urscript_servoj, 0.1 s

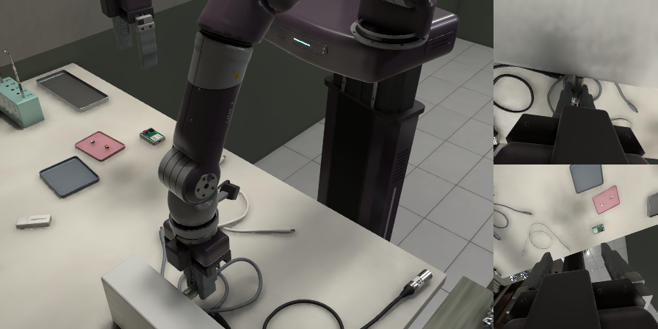R joints -13 9 32 102 0 37 13, 398 -113 278, 0 0 -100, 0 -100 0, 94. L joints 9 60 23 73 0 23 3, 494 256 47, 0 0 -100, 19 -98 0, 18. Torso joints 860. Camera 730 731 687, -45 -65 -61, -82 57 -1
servoj([-0.2198, 0.1519, 0.5577, 1.7871, -0.0022, 0.6457, 0.2212]) # right
rq_move(0) # right
servoj([0.1511, 1.0498, 0.4039, 1.2808, -0.0073, 0.4091, 0.0518]) # left
rq_move(207) # left
set_torso([0.860])

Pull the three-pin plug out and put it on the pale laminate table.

servoj([-0.2202, 0.1502, 0.5579, 1.7886, -0.0021, 0.6452, 0.2215]) # right
servoj([0.1187, 1.0681, 0.4231, 1.2830, -0.0017, 0.3662, 0.0786]) # left
rq_move(255) # left
